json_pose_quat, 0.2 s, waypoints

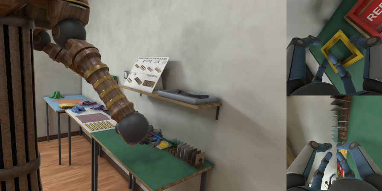R 646 -225 151, 92 -9 -37, -19 73 -65, 28, tips 0 -24 179, 24 0 179, 0 24 178, -24 0 179. L 861 303 22, 54 -7 -84, -16 -99 -3, 102, tips 0 78 179, 70 0 179, 1 -43 185, 13 0 156. Base. Camera -209 -1042 627, 65 74 -17, 76 -65 5
{"right": {"position": [0.646, -0.225, 0.151], "rotation": [0.506, -0.278, 0.781, -0.238], "gripper": 0.028, "thumb": [0.000, -0.024, 0.179], "index": [0.024, 0.000, 0.179], "middle": [0.000, 0.024, 0.178], "ring": [-0.024, 0.000, 0.179]}, "left": {"position": [0.861, 0.303, 0.022], "rotation": [0.011, 0.955, -0.081, 0.283], "gripper": 0.102, "thumb": [0.000, 0.078, 0.179], "index": [0.070, 0.000, 0.179], "middle": [0.001, -0.043, 0.185], "ring": [0.013, 0.000, 0.156]}, "base": [0.000, 0.000, 0.000]}

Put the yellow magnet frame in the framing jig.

{"right": {"middle": [0.000, 0.024, 0.179]}, "left": {"position": [0.861, 0.304, 0.020], "rotation": [0.013, 0.956, -0.081, 0.283], "gripper": 0.087, "thumb": [0.000, 0.064, 0.178], "middle": [-0.001, -0.035, 0.183]}, "base": [0.000, 0.000, 0.001]}
